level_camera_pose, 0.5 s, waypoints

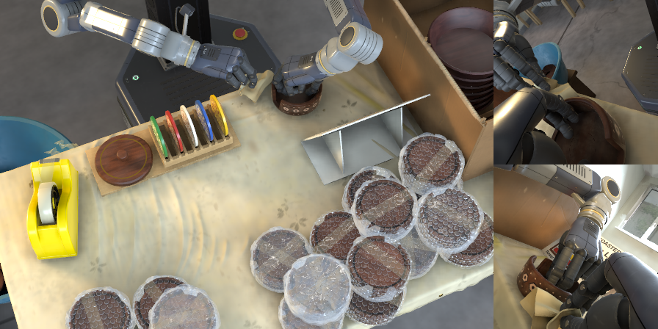R -15 1358 1011, 59 80 -14, 75 -60 -26, 0, tips 16 35 125, 23 45 124, 6 47 125, -10 44 56, -22 42 50. L 91 1383 1005, -2 100 0, 97 1 -24, 41, tips 13 -25 122, 20 -88 126, 4 -73 125, -10 -37 59, -21 -37 55. Camera 1408, -2 86 51, 100 2 0
R496839503559580486575440474000t500500500i500500500m500500500r500500500l500500500 L523846501498600500597501476041t500500500i500500500m500500500r500500500l500500500

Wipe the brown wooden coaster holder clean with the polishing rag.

R498832503559580485574440472000t501516495i498494498m499493496 L522846502500600500598500519061t499514501i502495499m498494501r500500501l501500500
